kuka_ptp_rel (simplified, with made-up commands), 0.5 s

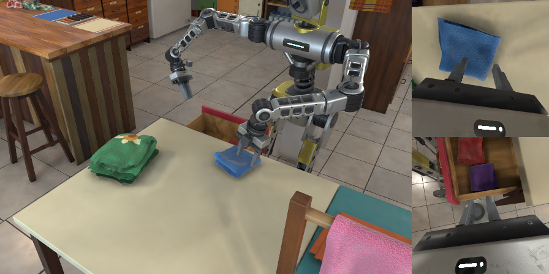R joints 86 95 -108 100 -54 61 -114, 340 -394 884, 15 58 -80, 96 12 26, 26. L joints 82 23 -90 68 -90 75 -142, 554 91 890, 5 -18 -98, 12 98 -18, 57. Torso joints 411. Base. Camera 1413 631 1659, -63 -54 -56, -65 76 1

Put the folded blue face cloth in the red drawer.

L: PTP_REL {A1 -2.25, A2 -0.61, A3 -0.98, A4 -1.45, A5 -1.53, A6 -2.56, A7 -0.29}
